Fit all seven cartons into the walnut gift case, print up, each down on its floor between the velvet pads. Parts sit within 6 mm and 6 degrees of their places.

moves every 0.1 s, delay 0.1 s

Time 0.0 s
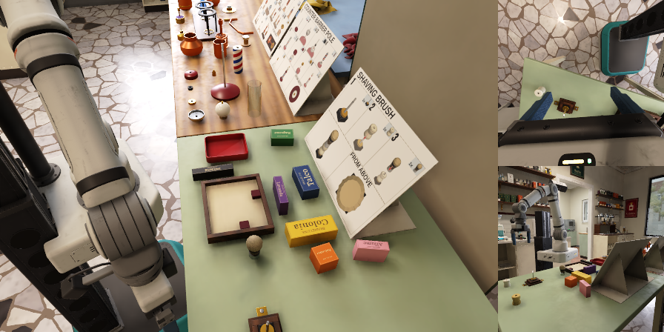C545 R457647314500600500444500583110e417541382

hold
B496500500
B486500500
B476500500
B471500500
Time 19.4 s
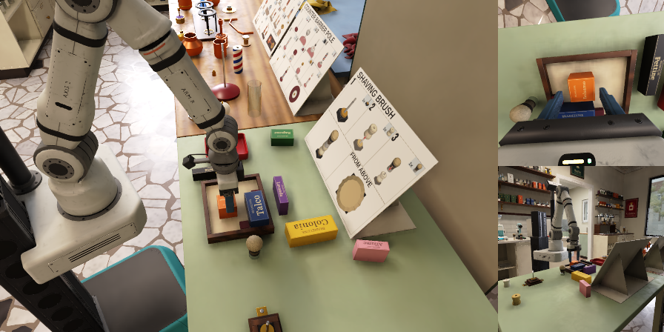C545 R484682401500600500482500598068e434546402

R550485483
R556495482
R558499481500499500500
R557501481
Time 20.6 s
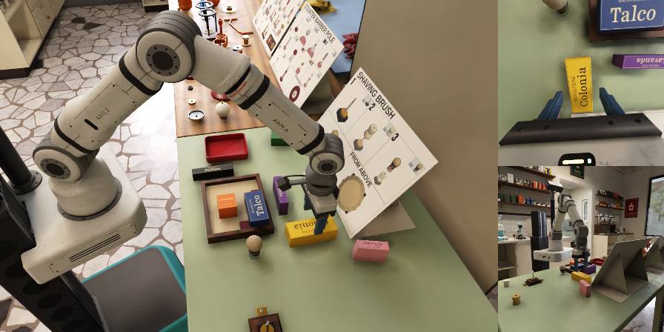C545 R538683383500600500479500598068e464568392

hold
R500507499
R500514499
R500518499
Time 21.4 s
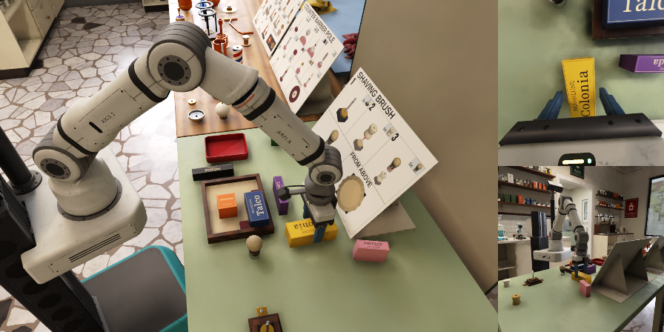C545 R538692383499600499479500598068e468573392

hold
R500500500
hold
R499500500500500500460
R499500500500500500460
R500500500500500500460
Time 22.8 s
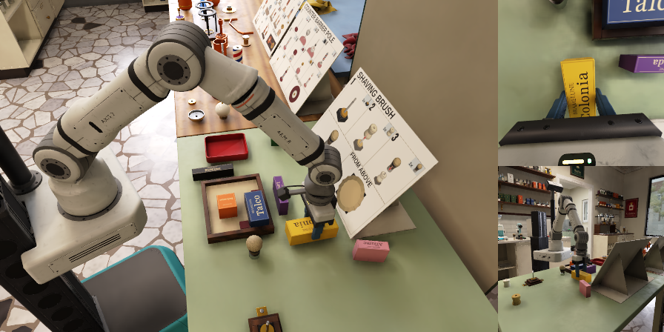C545 R538690383499600500479500598049e467572392

R486453511
R473460520501501499500
R463475529501500499500
R457488533500500499500
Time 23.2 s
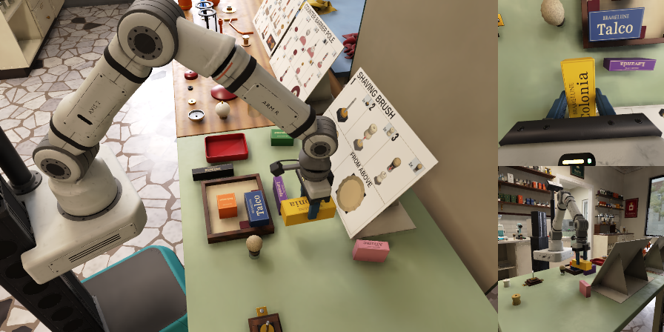C545 R530671389502600500480500598049e452557396

R454496535500501499500
R454499535
R454499535501501499500
R454500535
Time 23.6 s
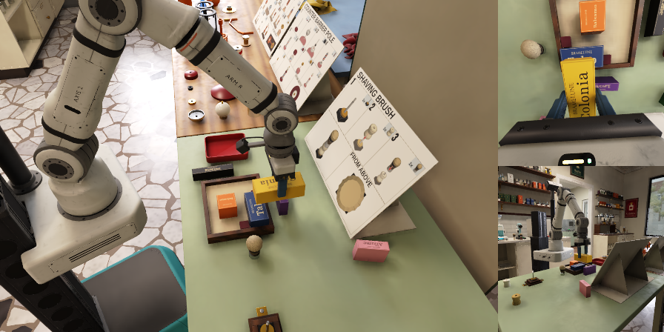C545 R514669402503600500481501598049e441550401

R454503535501500499500
R456508534
R463520528
R472530521500501500500
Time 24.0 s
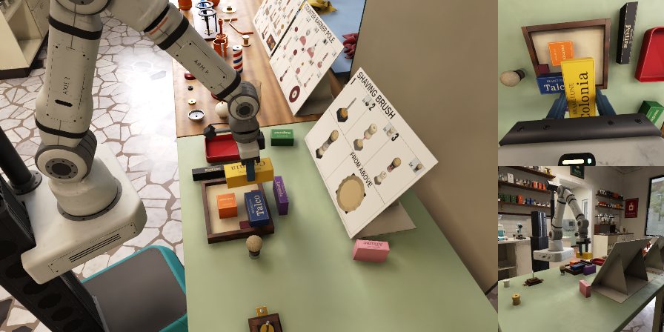C545 R493672418505600500481500598049e429544408

R484531512
R494524505
R498513501
hold
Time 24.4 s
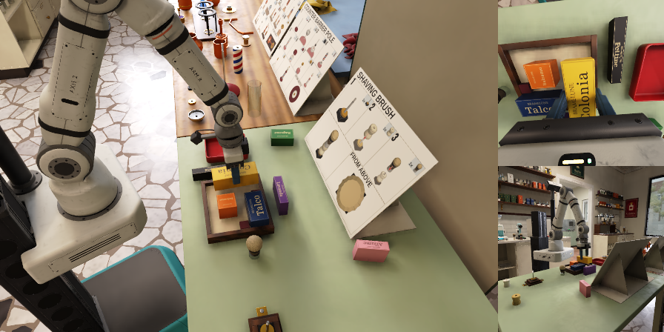C545 R487683422505600500482501598049e434546411

hold
hold
R500502499
R500504499
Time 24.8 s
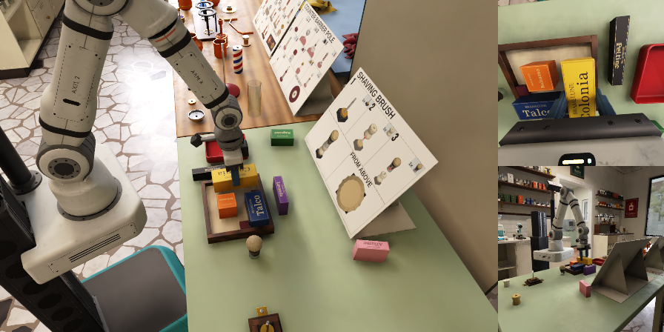C545 R487684423505600500482500598049e435547411

R500505499
R500504500
R499504501
R499503501
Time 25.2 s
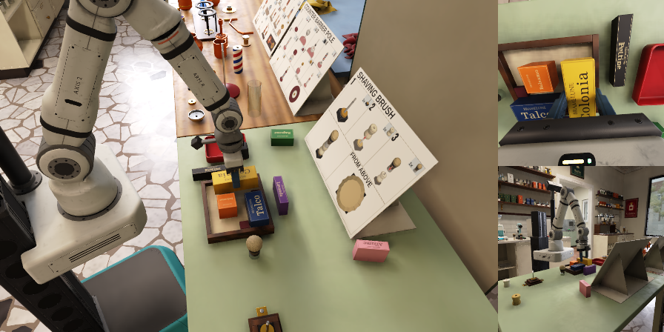C545 R487686422505600500482500598049e437548412

R500502501
R500502501
R501504501
R501506500500499502500
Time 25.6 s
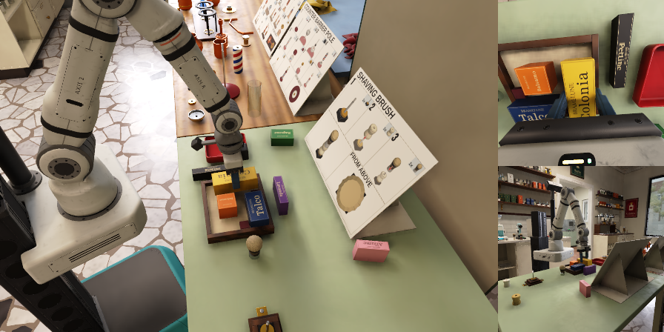C545 R487687423505600500482500598049e438548412

R502507500500500503500
R502507500500500504500
hold
hold
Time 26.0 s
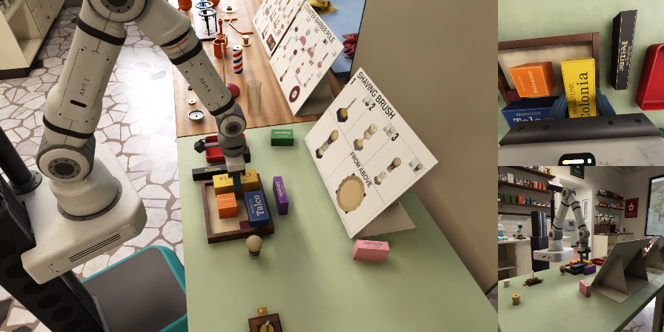C545 R487690423501600500482500598049e442551413

hold
R500500500499500500515
R500500500499500500511
R500500500500500500500
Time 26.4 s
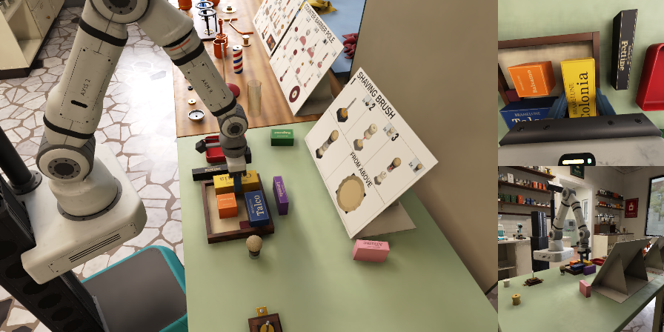C545 R488690423500600500482500598053e442551413

hold
R500499500
R500492500
R499482501
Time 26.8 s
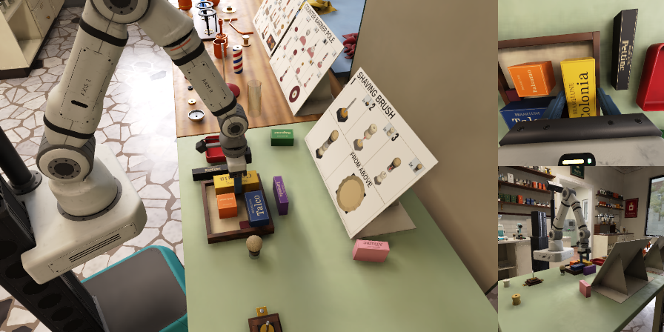C545 R487690423500600500482500598060e442551413

R493472505
R486468512
R475475523
R466488531
